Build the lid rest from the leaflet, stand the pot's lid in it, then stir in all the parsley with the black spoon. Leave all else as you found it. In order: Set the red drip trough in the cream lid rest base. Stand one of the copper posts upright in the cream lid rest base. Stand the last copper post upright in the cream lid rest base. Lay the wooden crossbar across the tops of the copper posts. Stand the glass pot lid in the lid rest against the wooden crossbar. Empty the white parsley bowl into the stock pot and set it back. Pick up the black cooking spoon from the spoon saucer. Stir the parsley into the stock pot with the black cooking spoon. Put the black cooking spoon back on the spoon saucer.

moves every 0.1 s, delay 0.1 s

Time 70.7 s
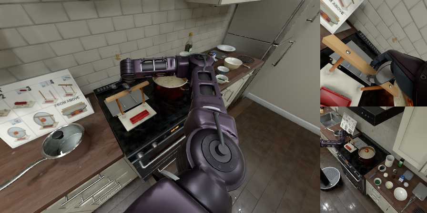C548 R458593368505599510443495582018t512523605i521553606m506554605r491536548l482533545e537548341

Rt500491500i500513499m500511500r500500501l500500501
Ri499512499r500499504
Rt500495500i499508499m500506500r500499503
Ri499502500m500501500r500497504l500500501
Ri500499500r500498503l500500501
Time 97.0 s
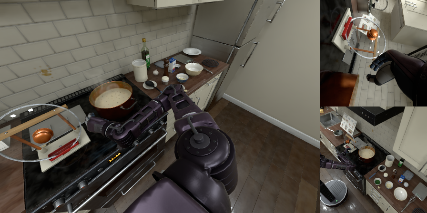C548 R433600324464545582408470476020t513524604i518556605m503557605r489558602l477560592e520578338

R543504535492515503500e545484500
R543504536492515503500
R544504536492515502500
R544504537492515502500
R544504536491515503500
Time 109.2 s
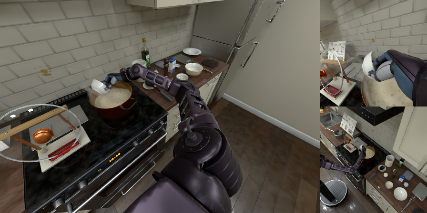C548 R431586365436553444429486569000t513535603i518546605m503543604r490543601l477543592e531578337

R504500506486499508500
R504500506487500507500
R504499506487500507500
R504499505487500507500
R504500505487500507500
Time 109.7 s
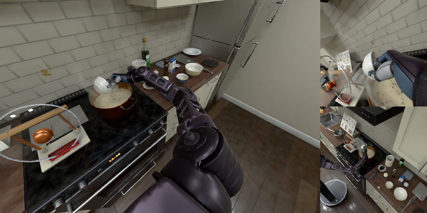C548 R432586368432532434429493570000t513535603i518546605m503543604r490543601l477543592e528582336

R504501505487500507500t497528484r500497499
R504501506486500508500
R504501507485500508500
R504502507485500508500
R504503506485500508500
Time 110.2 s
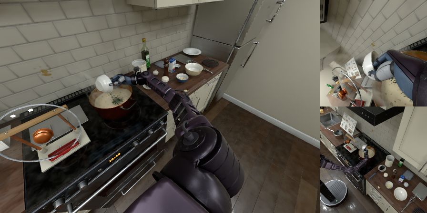C548 R435586372429503430430502571000t513535603i518546605m503543604r489543601l477543592e523588333

R504503506485500509500
R504503506486500509500
R503503505487500507500
R502503503489500506500
R502502502493500504500
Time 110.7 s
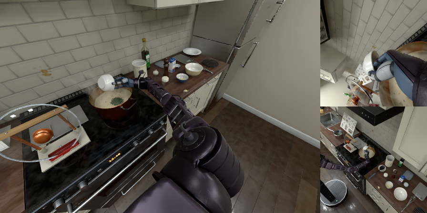C548 R437587376430477432429510570000t513535604i518546605m503543604r489543601l477543592e517591331

R501501500496500502500
hold
hold
hold
R501499498500500501500t496527484i498477487r501496498
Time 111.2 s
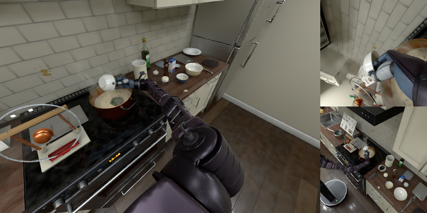C548 R437588376431473433429511569000t513535604i518546605m503543604r489543601l477543592e516591331

hold
hold
R500498498
hold
hold
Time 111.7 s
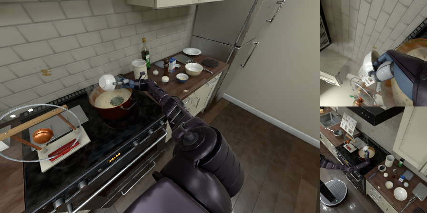C548 R437588376431472433429511569000t513534604i518546605m503543604r489543601l477543592e516592331

hold
hold
hold
hold
hold
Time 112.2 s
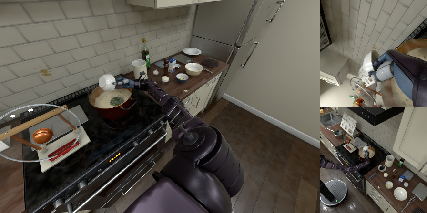C548 R437587376431472433429511569000t513534604i518546605m503543604r489543601l477543592e516592331

hold
hold
Rt497528484m501494497r501497499
hold
hold
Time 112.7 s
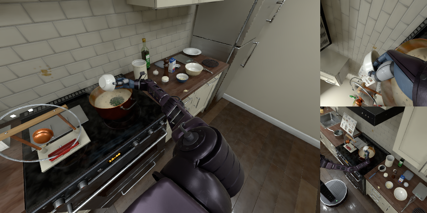C548 R437587376431472433429511569000t513534604i518546605m503543604r490543601l477543592e516592331

hold
hold
hold
hold
hold
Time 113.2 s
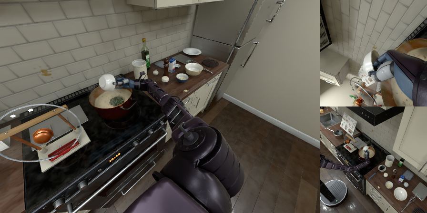C548 R437587376431472433429511569000t513534604i518546605m504543604r490543602l477543592e516592331

hold
hold
hold
hold
hold
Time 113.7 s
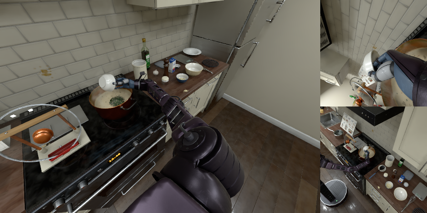C548 R437587376431472433429511569000t513534604i518546605m504543604r490543602l477543592e516592331

hold
hold
hold
hold
Rt498528484m500495497
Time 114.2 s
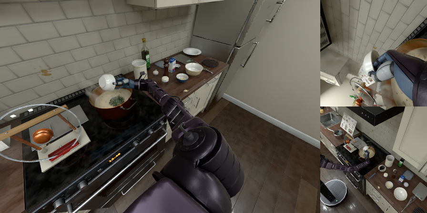C548 R437587376431472433429511569000t513534604i518546605m504543604r490543602l477543592e516592331

hold
hold
hold
Ri498477487m501494497
hold
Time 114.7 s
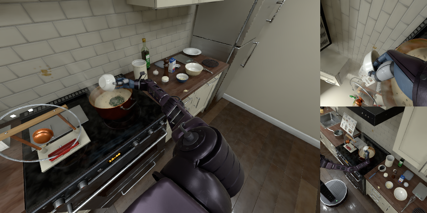C548 R437587376431472433429511569000t513534604i518546605m503543604r490543602l477543592e516592331

hold
hold
hold
hold
hold
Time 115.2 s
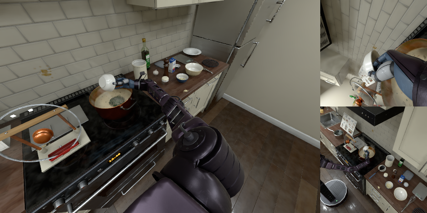C548 R437587376431472433429511569000t513534604i518546605m503543604r490543602l477543592e516592331

hold
hold
hold
hold
hold
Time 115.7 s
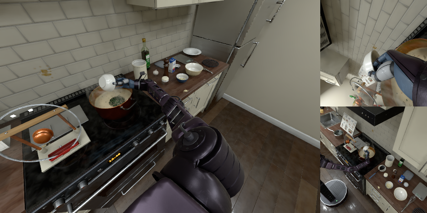C548 R437587376431472433429511569000t513534604i518546605m503543604r490544602l477543592e516592331

hold
hold
hold
hold
hold
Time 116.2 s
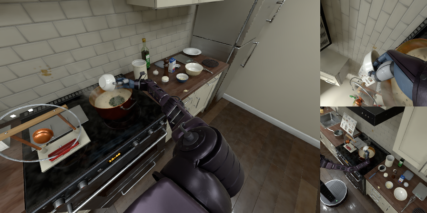C548 R437587376431472433429511569000t513534604i518546605m503543604r490544602l477543592e516592331

hold
Rt499528485m501495498
hold
hold
hold
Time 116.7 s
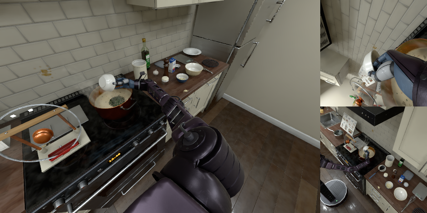C548 R437587376431472433429511569000t513534604i518546605m504543605r490543602l477543592e516592331

Rm499496498
hold
hold
Rm501494497
hold
